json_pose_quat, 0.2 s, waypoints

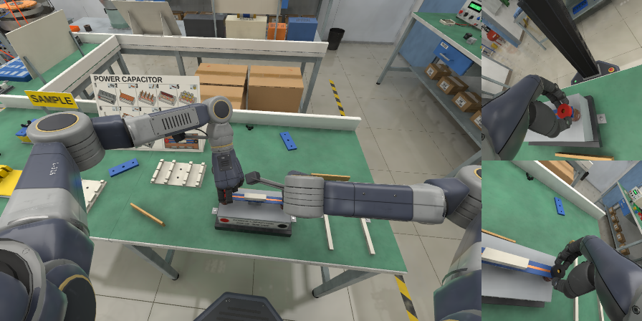R 412 -95 133, 0 0 -100, 96 -26 -1, 21, tips 14 29 124, 24 65 126, 6 64 125, -10 43 56, -22 42 51. L 411 91 132, 0 0 -100, 94 35 0, 20, tips 15 -29 124, 24 -64 125, 6 -64 125, -10 -43 56, -22 -42 51. Base. Head 6 50. Camera 111 8 650, 64 7 -77, 11 -99 0
{"right": {"position": [0.412, -0.095, 0.133], "rotation": [0.003, -0.795, -0.607, 0.001], "gripper": 0.021, "thumb": [0.014, 0.029, 0.124], "index": [0.024, 0.065, 0.126], "middle": [0.006, 0.064, 0.125], "ring": [-0.010, 0.043, 0.056], "little": [-0.022, 0.042, 0.051]}, "left": {"position": [0.411, 0.091, 0.132], "rotation": [0.001, 0.570, 0.821, 0.001], "gripper": 0.020, "thumb": [0.015, -0.029, 0.124], "index": [0.024, -0.064, 0.125], "middle": [0.006, -0.064, 0.125], "ring": [-0.010, -0.043, 0.056], "little": [-0.022, -0.042, 0.051]}, "base": [0.000, 0.000, 0.000], "head": [0.110, 0.874]}

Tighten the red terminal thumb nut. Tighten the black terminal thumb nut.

{"right": {"position": [0.412, -0.094, 0.133], "rotation": [0.004, -0.790, -0.613, 0.001], "gripper": 0.006, "thumb": [0.015, 0.034, 0.123], "index": [0.024, 0.061, 0.125], "middle": [0.006, 0.062, 0.124], "ring": [-0.011, 0.043, 0.056]}, "left": {"position": [0.411, 0.090, 0.133], "rotation": [0.000, 0.563, 0.826, 0.001], "gripper": 0.006, "thumb": [0.016, -0.037, 0.122], "index": [0.023, -0.060, 0.124], "middle": [0.006, -0.060, 0.124], "ring": [-0.011, -0.043, 0.056], "little": [-0.021, -0.041, 0.052]}}
